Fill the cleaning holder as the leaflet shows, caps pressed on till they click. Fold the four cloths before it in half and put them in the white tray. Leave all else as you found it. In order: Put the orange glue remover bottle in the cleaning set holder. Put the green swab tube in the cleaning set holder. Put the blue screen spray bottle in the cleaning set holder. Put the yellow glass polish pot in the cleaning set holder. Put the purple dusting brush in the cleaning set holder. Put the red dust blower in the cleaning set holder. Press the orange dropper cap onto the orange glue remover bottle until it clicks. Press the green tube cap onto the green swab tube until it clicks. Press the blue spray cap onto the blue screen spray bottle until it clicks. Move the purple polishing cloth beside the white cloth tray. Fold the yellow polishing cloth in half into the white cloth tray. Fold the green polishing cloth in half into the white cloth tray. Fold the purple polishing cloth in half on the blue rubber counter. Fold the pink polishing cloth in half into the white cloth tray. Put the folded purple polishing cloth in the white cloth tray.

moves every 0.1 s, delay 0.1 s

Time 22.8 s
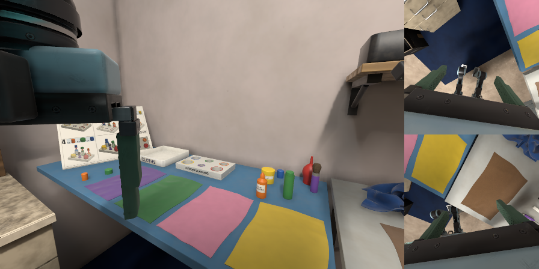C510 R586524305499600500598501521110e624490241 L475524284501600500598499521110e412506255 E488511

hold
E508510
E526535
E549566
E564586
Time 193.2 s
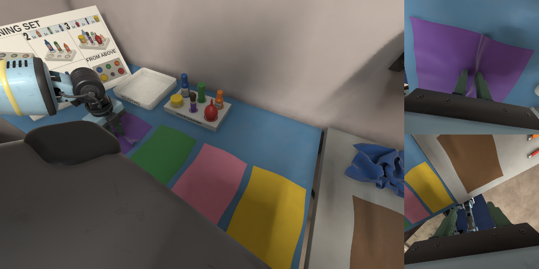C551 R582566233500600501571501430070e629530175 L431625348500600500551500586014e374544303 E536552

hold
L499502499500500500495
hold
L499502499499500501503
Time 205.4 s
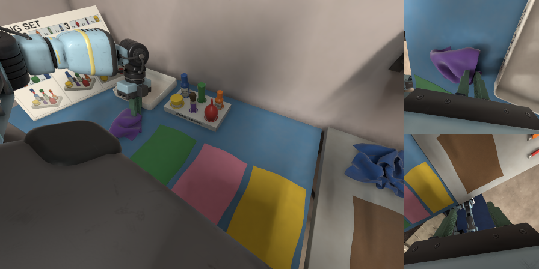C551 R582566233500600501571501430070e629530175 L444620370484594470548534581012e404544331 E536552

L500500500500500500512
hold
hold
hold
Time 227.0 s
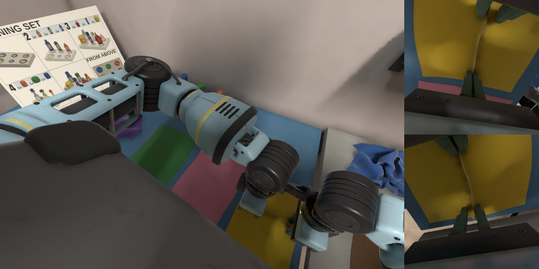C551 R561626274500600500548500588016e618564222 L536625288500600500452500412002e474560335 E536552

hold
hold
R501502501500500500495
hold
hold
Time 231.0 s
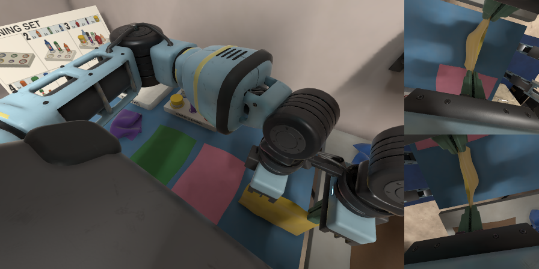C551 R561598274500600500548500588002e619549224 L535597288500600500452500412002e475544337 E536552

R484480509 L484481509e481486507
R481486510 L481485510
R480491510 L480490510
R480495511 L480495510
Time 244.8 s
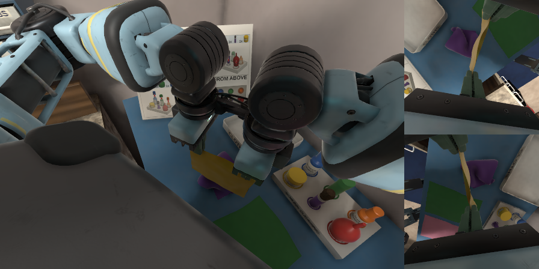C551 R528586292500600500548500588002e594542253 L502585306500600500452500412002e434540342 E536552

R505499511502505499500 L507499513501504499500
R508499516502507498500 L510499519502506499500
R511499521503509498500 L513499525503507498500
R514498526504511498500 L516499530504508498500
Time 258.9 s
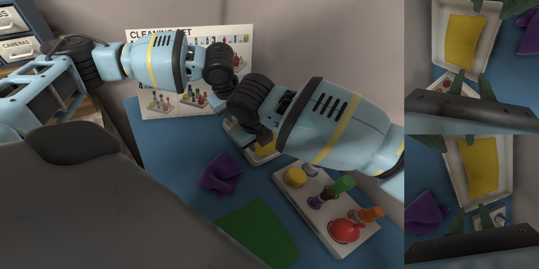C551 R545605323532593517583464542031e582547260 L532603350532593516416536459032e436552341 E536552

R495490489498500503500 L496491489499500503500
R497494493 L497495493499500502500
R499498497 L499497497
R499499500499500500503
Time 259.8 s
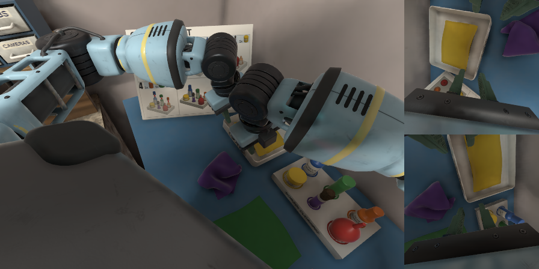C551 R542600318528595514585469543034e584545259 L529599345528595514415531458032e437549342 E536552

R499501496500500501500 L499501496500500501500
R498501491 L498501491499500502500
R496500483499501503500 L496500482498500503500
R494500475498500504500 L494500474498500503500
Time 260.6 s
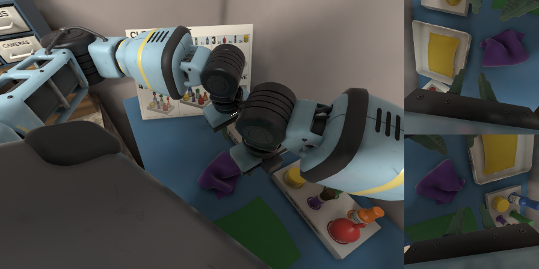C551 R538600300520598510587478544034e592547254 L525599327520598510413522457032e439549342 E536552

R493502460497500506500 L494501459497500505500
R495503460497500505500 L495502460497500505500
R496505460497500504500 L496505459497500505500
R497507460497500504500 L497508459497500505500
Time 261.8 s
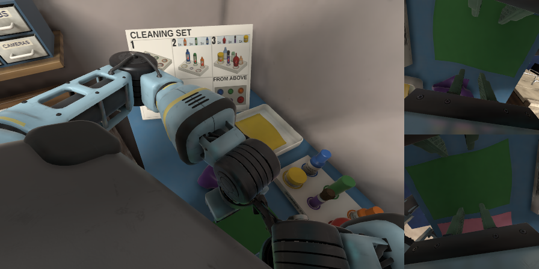C551 R533613254502600501589498545034e608563236 L521612281502600501411502455032e468558337 E536552

R499513490 L499513490499500501500
R499512492500500501500 L499512492
R499510494 L500510495
R500508497 L500508497
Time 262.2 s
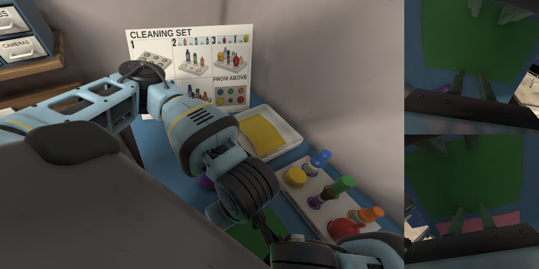C551 R533619249500600500589500545034e608567234 L520618276500600500411500455032e471563335 E536552

R500505499 L500505499
R500503500 L500503500
hold
hold
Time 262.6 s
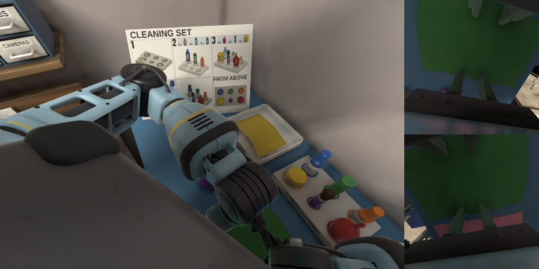C551 R533622249500600500589500545034e608569233 L521620275500600500411500455032e471564335 E536552

hold
R500501500 L499502500
R500503500 L499503500
R500505499 L500505500
R501507499 L500507500
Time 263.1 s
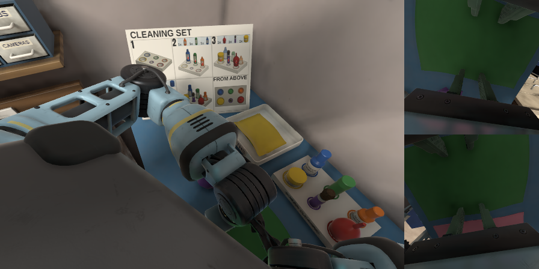C551 R533622249500600500589500545034e608569232 L520621275500600500411500455032e471565335 E536552

R501507500 L500507500
R500507500 L500506500
R500506500 L500506500
R500504500 L500505501
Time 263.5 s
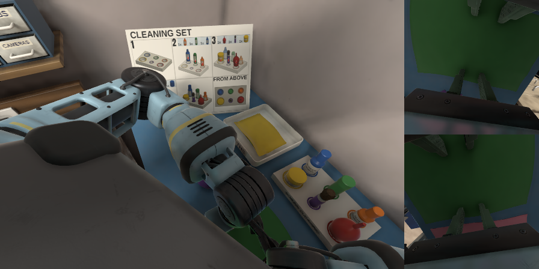C551 R533626248500600500589500545034e608571231 L520624275500600500411500455032e470566334 E536552

R500502500 L500503501
R500502500500500500497
hold
hold
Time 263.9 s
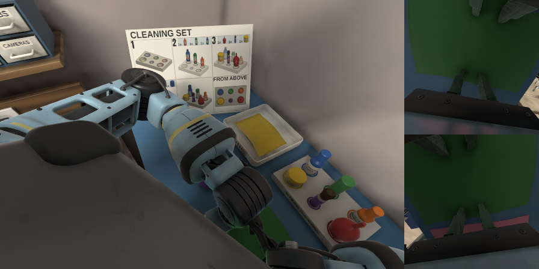C551 R533626248500600500589500545031e608571231 L520625275500600500411500455032e470567334 E536552

hold
R501502500500500500496 L500502500500500500496
hold
hold
hold
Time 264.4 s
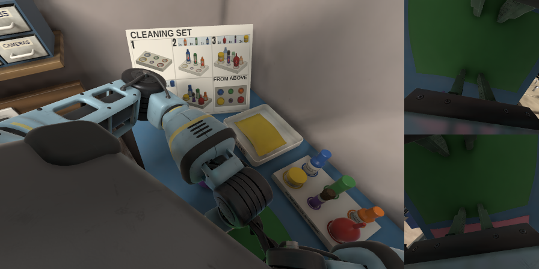C551 R533626248500600500589500545028e609571231 L520625275500600500411500455028e470567334 E536552

R501502501500501499495 L501502501500500500495
hold
R501502501500500500500
hold
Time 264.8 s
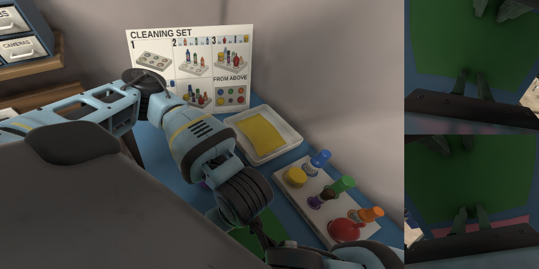C551 R533626248500600500590500544023e608571231 L520625275500600500411500455024e470567334 E536552

R501502501500500500496 L500502501500500500496
hold
hold
hold
R501502500500500499495 L500502500500500500495
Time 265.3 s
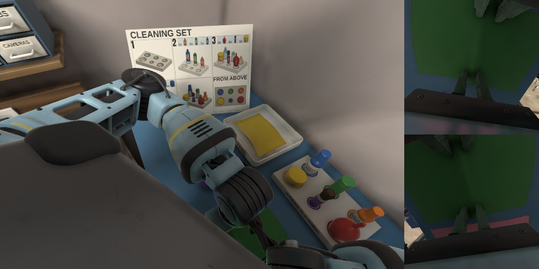C551 R533626248499600500589501545020e609571231 L520625275500600500410500455020e470567334 E536552

hold
hold
hold
R501502501500500500496 L500502501500500500495
hold
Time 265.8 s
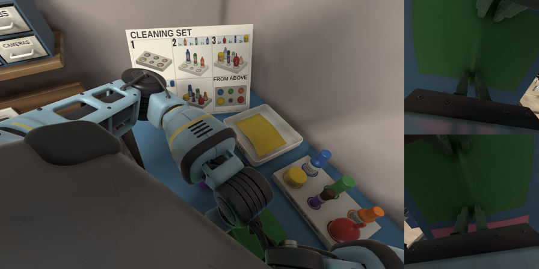C551 R533626248500600500589500545015e608571231 L520625275500600500410500456016e470567334 E536552

hold
hold
R502502500501500500496 L500502500500500500497
hold
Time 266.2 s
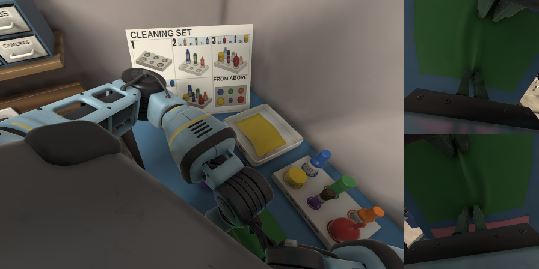C551 R533626249500600500589500545008e608571231 L520625275500600500410500456007e470567334 E536552

L500502501500500500503
hold
R501502500499501499497 L500502500500499501497
hold
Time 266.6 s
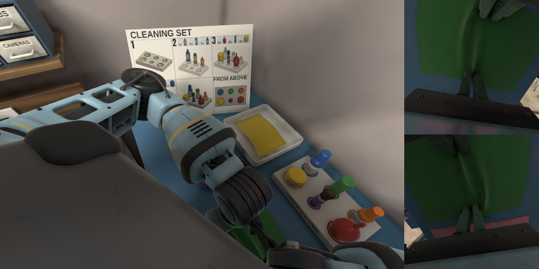C551 R533626249499600500589500545005e609571231 L521625275500600500410500456009e470567334 E536552

L499502501500500500500
R501502500500500500500 L499502501500500500504
L499502501500500500495
R501502500500500500490
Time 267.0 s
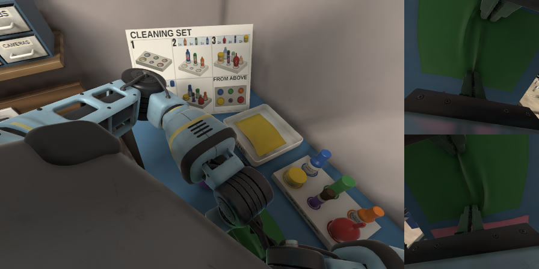C551 R533626249500600500589500545004e609571231 L521625275500600500411500455003e470567334 E536552

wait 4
R501501499 L500501501
R501500499 L500499501
R500497499 L499496501
R500493499 L499493500
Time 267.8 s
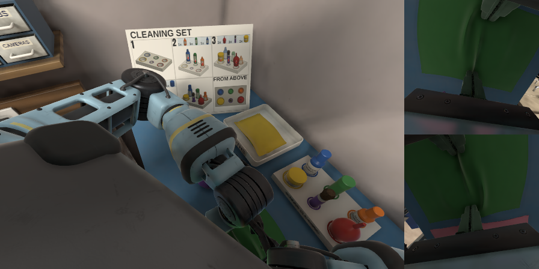C551 R533626249499600500589500545002e609571231 L521625275500600500410500455002e470567334 E536552

R500489499 L500489500
R501487500 L500486500
R500485500 L500484501
R500483500 L500483501
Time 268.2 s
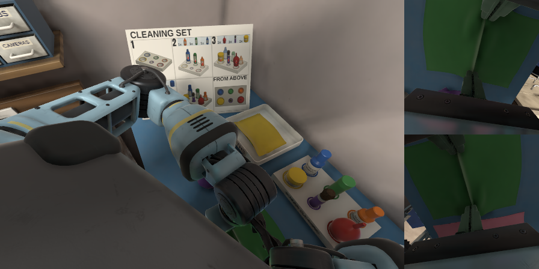C551 R533621249500600500590500545002e609569232 L520620275500600500411500455002e471565335 E536552

R500482500 L500482501
R500482500 L500481500
R500481500 L500480501
R500480501 L499480502e502485503
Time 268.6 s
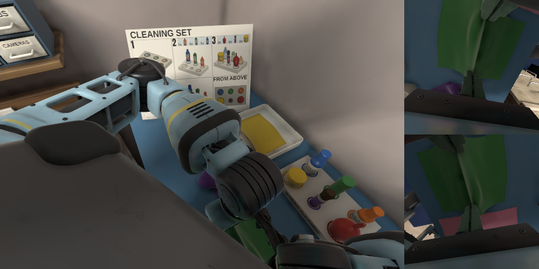C551 R533615249500600500590500544002e609565234 L520614275500600500410500455002e471561335 E536552

R499479501e499484508 L499479502
R499478502 L499478503
R499478504 L499477505
R499478506500500499500e500475508 L499477507
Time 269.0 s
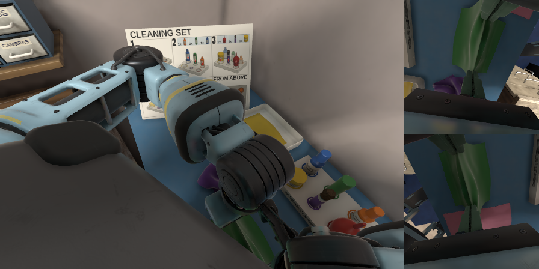C551 R533604250500600500590500545002e609558237 L520603276500600500410500455002e472554337 E536552

R500476512e498465509 L499476513
R500474520500500499500e495469509 L499474521501500499500
R499475526500500498500 L499475527501500498500
R500479529501500498500 L500479531501500498500
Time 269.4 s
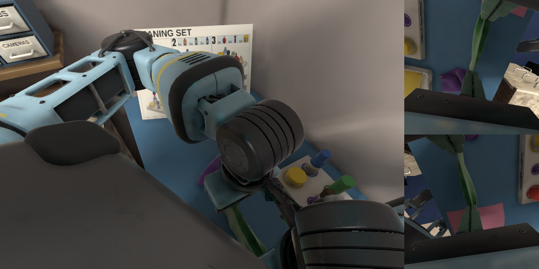C551 R533594255501600501590499544002e608546241 L520592282501600500410501456002e468548339 E536552

R501485531501500498500 L501485533501500498500
R502491533501500497500 L502491534502499498500
R504494536501500497500 L503494537503499498500
R505496540501500497500e490492509 L504495542503500497500
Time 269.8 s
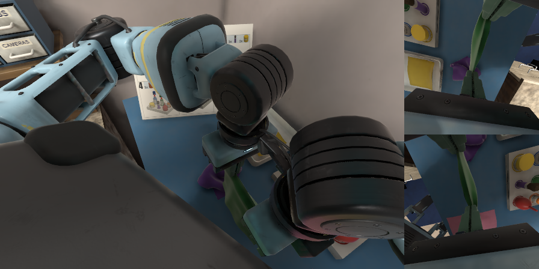C551 R533586269504600502590496544002e604541245 L520585295504600501411504455002e458544341 E536552

R506497543502500496500e488478509 L505496545502500496500
R507497545502500495500e486478510 L506497547502500496500
R510497546502500495500e486488510 L508497547503500496500
R512499545502500496500 L510498546503500496500
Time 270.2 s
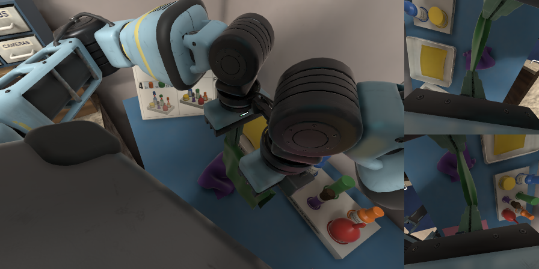C551 R535585287509600504589490544002e599534249 L523584314509600503411510456002e448544342 E536552

R514500542503500496500 L512498544503500496500
R515500539503500495500 L514499542504499495500
R518501538502500494500 L516500540504499495500
R520502537502500494500 L518501539503500495500e505499500
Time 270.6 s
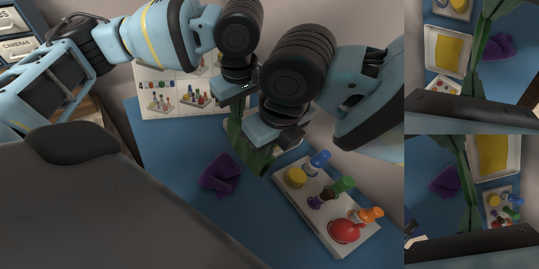C551 R540584306514599508588484544002e593533253 L528583332515599507412516456002e445544342 E536552

R522502537502500495500 L521501539504500495500
R524502537503500494500 L523501539504499495500
R526503534503500494500e488497506 L524502537504499495500
R526503531502500494500 L524502534504500495500
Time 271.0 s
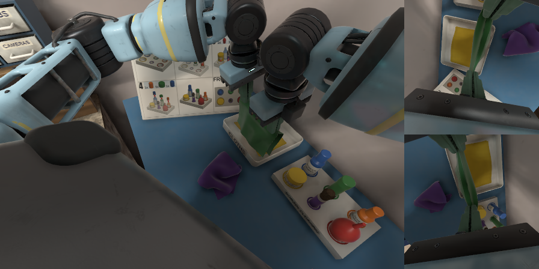C551 R549584322521597511587476543002e587533257 L537583348522597510413524457002e449544342 E536552

R526503525502500494500 L523502528504500495500
R525504520502500495500 L523503522503500495500
R526504515502501495500 L524502517503499496500
R526505512501501495500 L523503514503499497500
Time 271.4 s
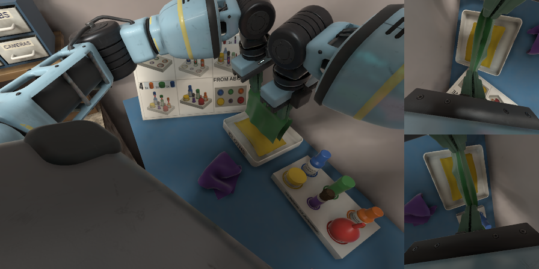C551 R560585334528595515585469543002e583533259 L547584360529595513415532458002e456546341 E536552

R525506510501500496500 L522505513503500497500
R523506509501500496500 L521506512503500496500
R522508508501500496500 L519506511
R519509507 L517507510502499497500
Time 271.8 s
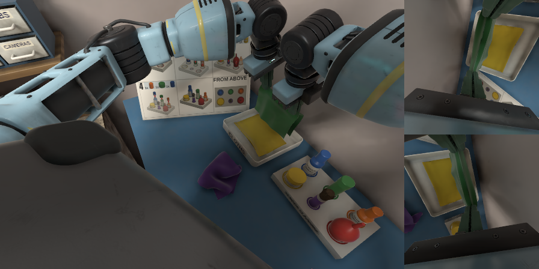C551 R569587339532593517583463542002e583534259 L557586365533593516417537459002e464547340 E536552

R516509505501501497500 L514508508
R512509504501501497500 L510508507502499498500
R510510502500501497500 L507508505502500498500
R507510501 L504509503
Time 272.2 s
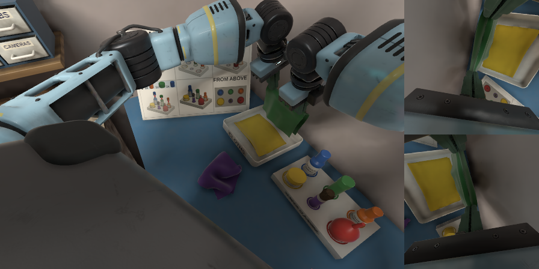C551 R575590342535592519582460541002e582536259 L563589368536592517418540459002e469549338 E536552

R505510500500500498500 L502509502501499499500
R504510499 L502508502
R504508498 L501506501
R503505498 L500504501501500500500
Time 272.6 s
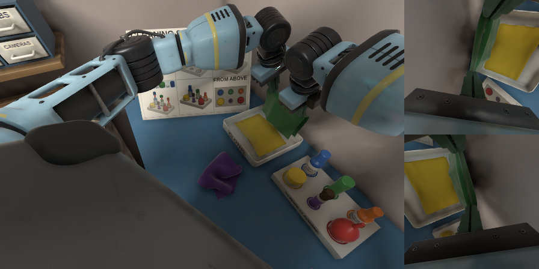C551 R577593343537591520581458541002e582538260 L564592369538591518419542459002e470551338 E536552

hold
hold
hold
hold
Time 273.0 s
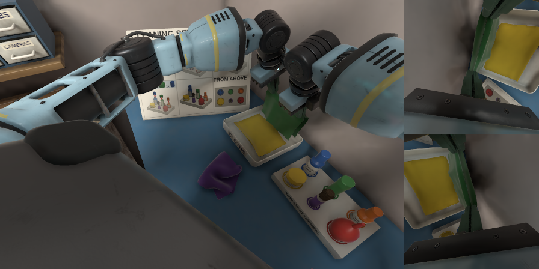C551 R577594343537591520581458541002e582539260 L565593369538591518419542460002e470551338 E536552

hold
hold
hold
hold
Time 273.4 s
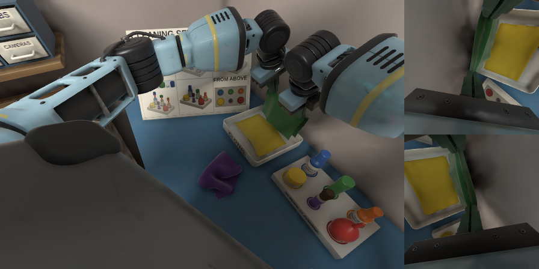C551 R577594343537591520581458541002e582539260 L565593369538591518419542460002e470551338 E536552

L500501501
R501503498 L499502501
R500505498 L498503500e497498502
R499506498 L497505499
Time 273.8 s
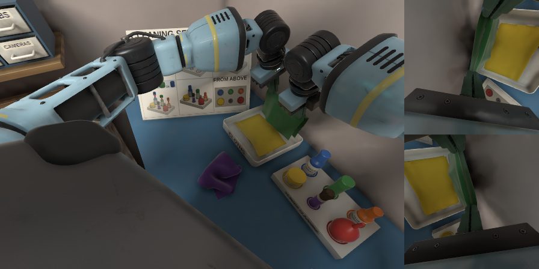C551 R577594343537591520581458540002e582539260 L564593369538591518419542460002e470551338 E536552

R498507497 L496506498
R496507496 L495507498
R495510495 L494509497
R494511495 L492509496
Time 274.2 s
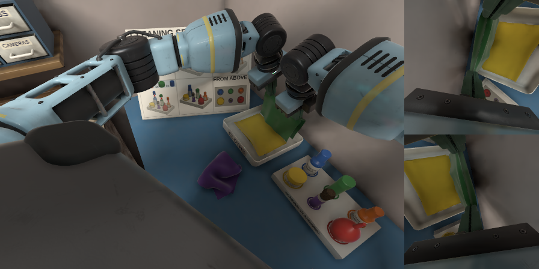C551 R575596342537591520581458541002e582540260 L563595368538591518419542460002e467551339 E536552

R493511494 L491510495
R492511493 L490511495
R491512493 L489511495
R490513493 L489511494
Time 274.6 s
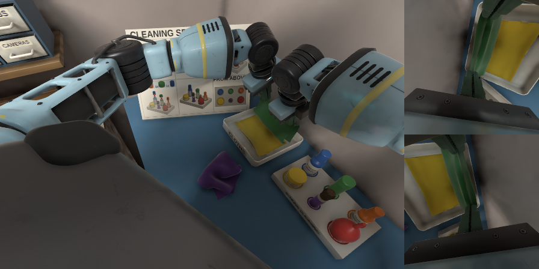C551 R571600340537591520581458541002e582542259 L559599366538591518419542460002e463553339 E536552

R490514493 L489512494
R491514493 L489513494
R490514493 L489513494
R490514493e497504501 L488514494
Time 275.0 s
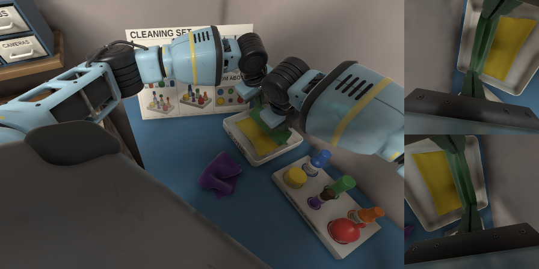C551 R567604338537591519581458540002e582544260 L555603364538591519419542460002e457556340 E536552

R490514493 L488514494
R490514493 L489513494
R490514493 L490513494
R491513493 L490512495
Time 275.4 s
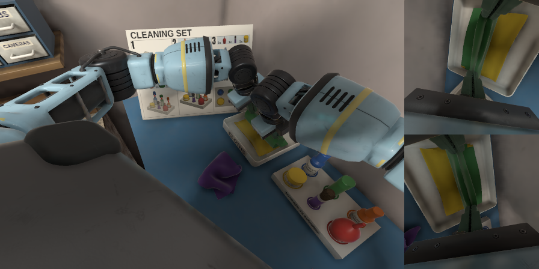C551 R562610336537591519581458541002e581547260 L550609362538591519419542460002e452559340 E536552

R491512494 L491511495
R492512494 L491511495
R492512494 L491510495
R493511494 L492510495
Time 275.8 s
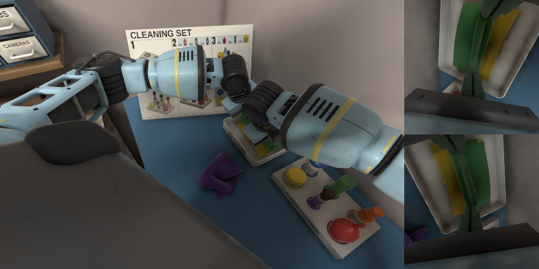C551 R558614334537591519581458541002e580549260 L545614360538591519419542460002e447561340 E536552

R493510495 L492510496
R494510495 L493509496
R495509495 L494507497
R496507496 L496506497
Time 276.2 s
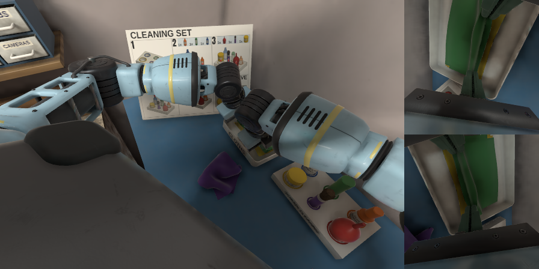C551 R554619332537591519581458541002e578552261 L541618358538591519419542459002e444563339 E536552

R498506497 L497505498
L498503499
hold
hold
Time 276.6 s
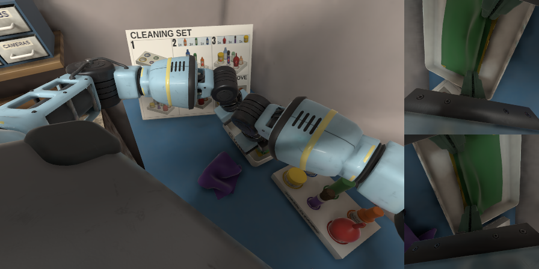C551 R553621331537591519581458541002e578553261 L540620357538591519419542460002e442564339 E536552

R500502499
R500502498 L499501499
R499502498
R499502498 L498501499
R498502497 L498500498
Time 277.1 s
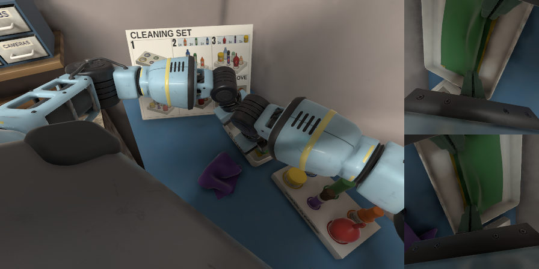C551 R552621331537591519581458541002e578553261 L540620357538591519419542459002e442564339 E536552

R498502497 L497501498
R498502497 L497501498
hold
R499501498 L499500499
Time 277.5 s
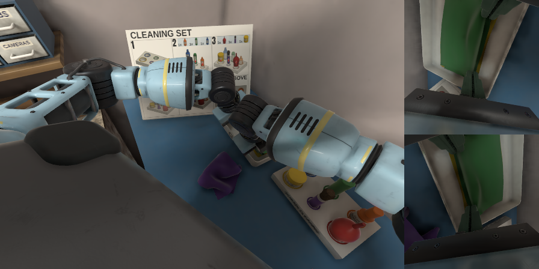C551 R551621330537591519581458540002e577553261 L538620356538591519419542459002e441564339 E536552

hold
hold
L500501500
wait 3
R501502498500500499510 L500500499500500500510
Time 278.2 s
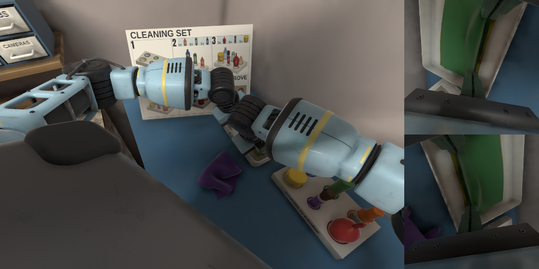C551 R550621330537591519581458540002e577553261 L538620356538591519419542459002e440564339 E536552

R501502498500500499508 L500500499500500500508
L500500500
R500501500
hold
hold
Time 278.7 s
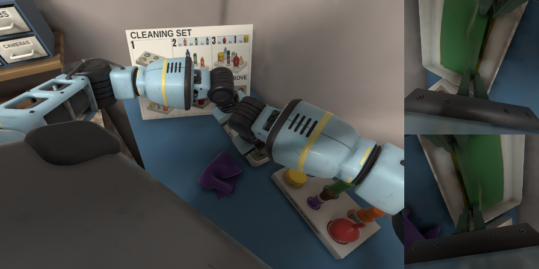C551 R551621330538591519581458540010e577553261 L538620356538591519419542459010e440564339 E536552

hold
hold
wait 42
R500500500500500500510 L500500500500500500510
hold
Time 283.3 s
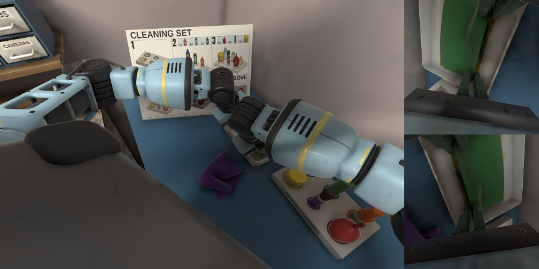C551 R551621330538591519581458541010e577553261 L538620356538591519419542459013e440564339 E536552

hold
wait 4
R499499500 L500499500
R498498499 L499498499
R498496499 L498496499e498494502
